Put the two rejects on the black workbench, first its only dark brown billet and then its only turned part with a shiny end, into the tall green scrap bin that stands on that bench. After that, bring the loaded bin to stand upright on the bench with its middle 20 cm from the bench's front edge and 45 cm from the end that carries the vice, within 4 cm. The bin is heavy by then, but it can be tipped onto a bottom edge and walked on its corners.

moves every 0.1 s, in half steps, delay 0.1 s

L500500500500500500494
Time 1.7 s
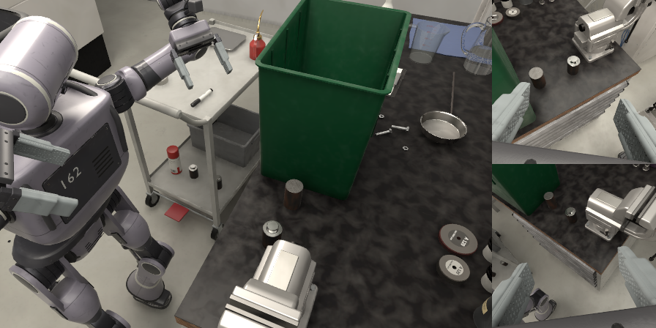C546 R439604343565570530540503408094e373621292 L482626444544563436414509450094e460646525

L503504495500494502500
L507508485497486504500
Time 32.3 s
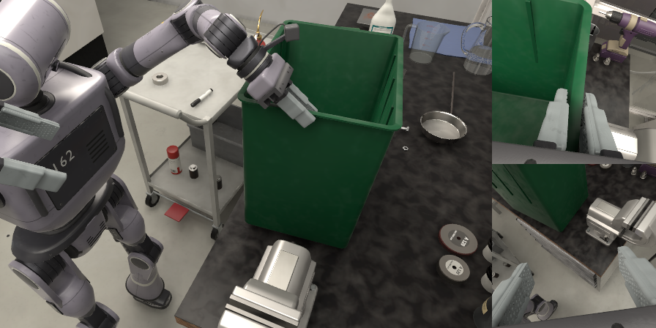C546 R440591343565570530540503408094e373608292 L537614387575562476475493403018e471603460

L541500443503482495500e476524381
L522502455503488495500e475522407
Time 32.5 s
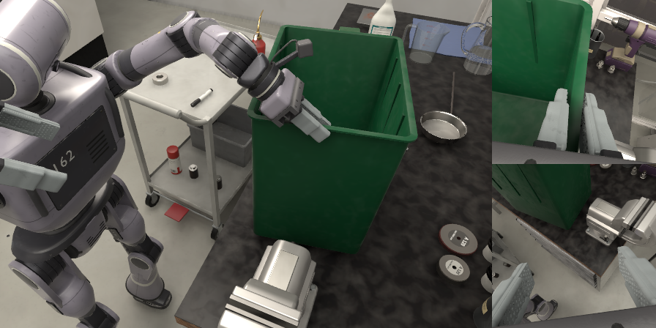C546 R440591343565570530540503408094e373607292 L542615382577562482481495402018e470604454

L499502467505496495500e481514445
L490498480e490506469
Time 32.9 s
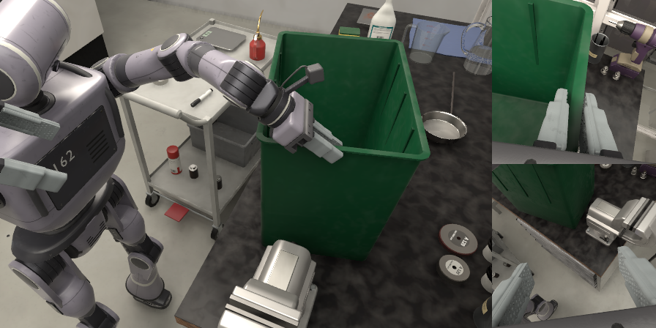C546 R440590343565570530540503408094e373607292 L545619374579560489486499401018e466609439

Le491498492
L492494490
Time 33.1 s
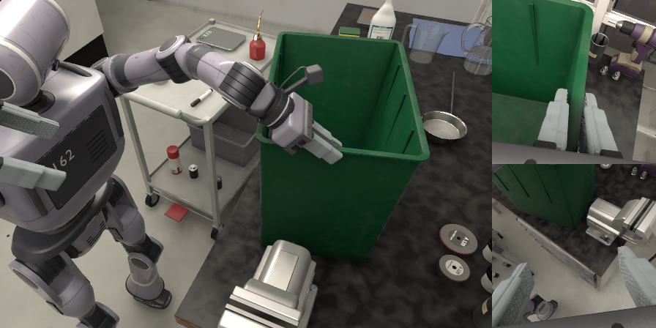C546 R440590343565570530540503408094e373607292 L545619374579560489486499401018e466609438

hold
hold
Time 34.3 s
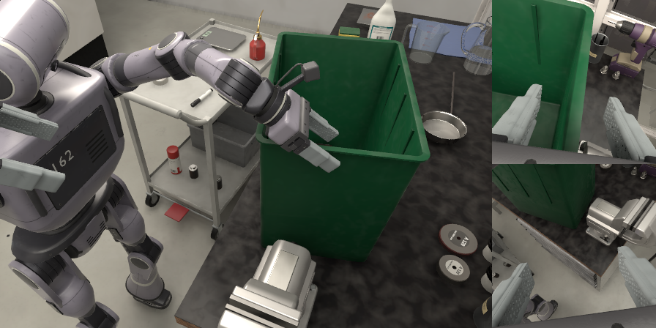C546 R439591343565570530540503408094e373608292 L542616375579560489487500401070e466605442

L444442531
L438448534
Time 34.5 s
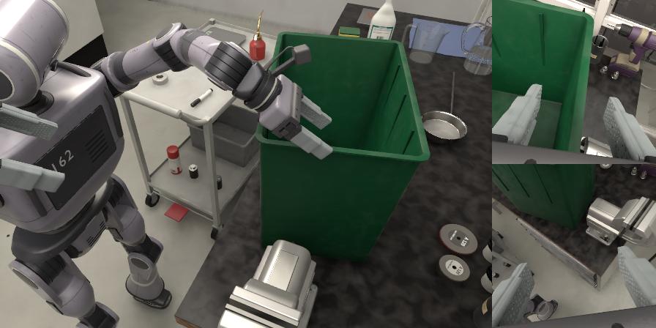C546 R439591343565570531540503408094e373608292 L537609378579560489487500401070e465600447

L433456537
L433464539e484462558
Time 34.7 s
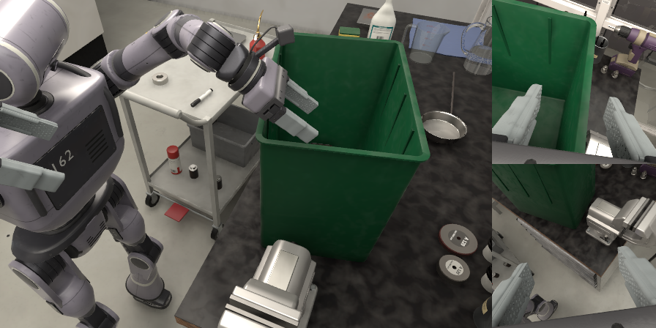C546 R439591343565570531540503408094e373608292 L529603382579560489486500401070e464596453

L437472538
L444480535
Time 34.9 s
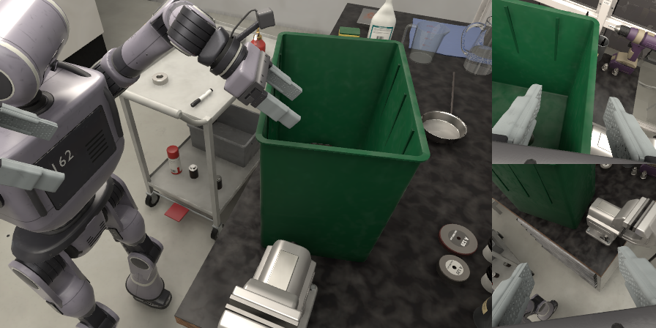C546 R439591343565570531540503408094e373608292 L522599386579560489487500401070e462592459

L458488526
L470492518
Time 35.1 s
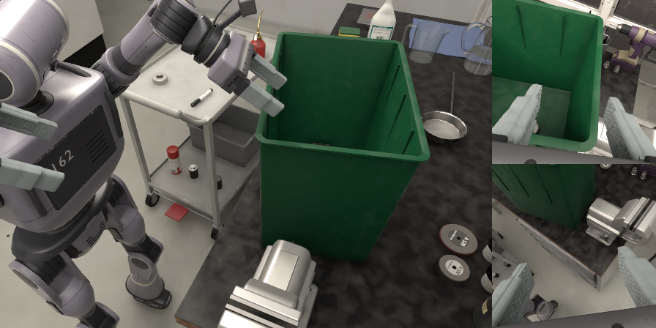C546 R439590343565570531540503408094e373608292 L516597390579560489486500401070e461591463

L484496509
hold
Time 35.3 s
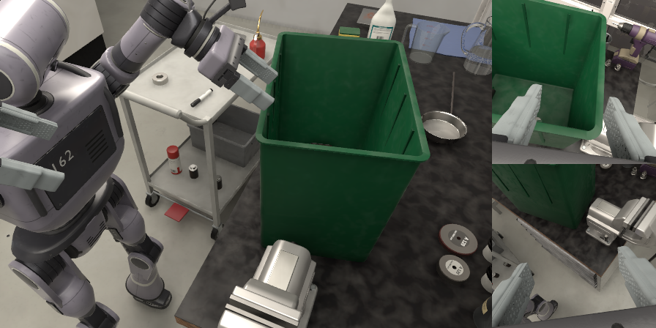C546 R439590343565570531540503408094e373608292 L514597392579560489487500401070e461590464

L500500500500500500500
hold
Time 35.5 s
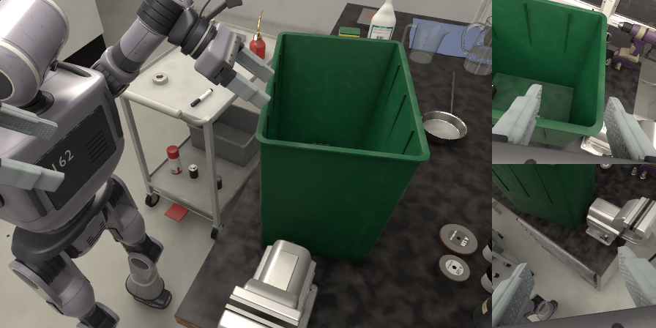C546 R439590343565570530540503408094e373608292 L513597392579560489487500401070e461590465

hold
hold
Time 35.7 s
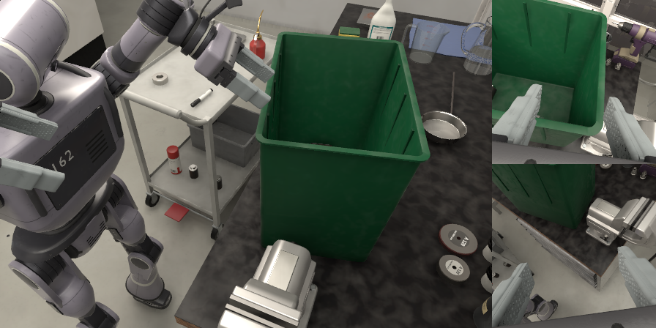C546 R439590343565570530540503408094e373608292 L513597392579560489487500401070e461590465

hold
hold
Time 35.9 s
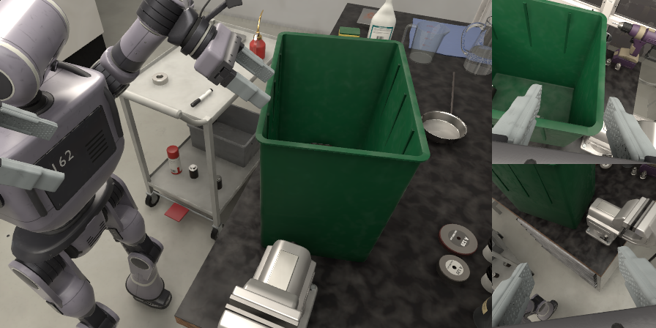C546 R439590343565570530540503408094e373608292 L513597392579560489487500401070e461590465

hold
hold
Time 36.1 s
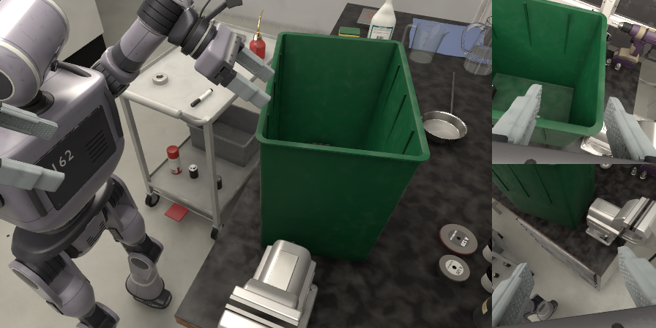C546 R439590343565570530540503408094e373608292 L513597392579560489487500401070e461590465

done
